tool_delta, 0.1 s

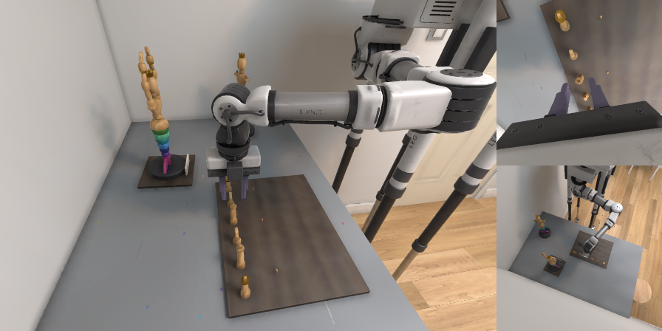R -22 398 415, 0 100 0, 99 0 14, 36. Base. Camera 495, 2 60 80, 100 -3 0

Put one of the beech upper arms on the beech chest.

R489498507500500496500 B500500500
